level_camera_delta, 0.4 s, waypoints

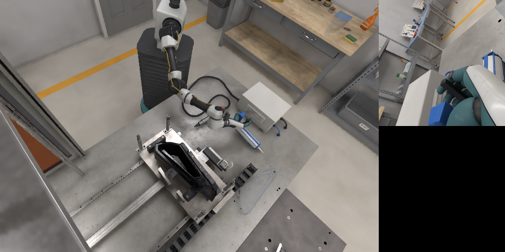R 464 1004 684, 67 3 74, 71 25 -66, 45, tips 13 14 125, 22 79 125, 4 69 125, -14 74 123, -28 86 109. Base. Camera 1182, 10 86 50, 99 -11 0

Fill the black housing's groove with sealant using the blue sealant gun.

R510446490525500528485t503514499i500494500m500493498r500495499l501499500 B500500500
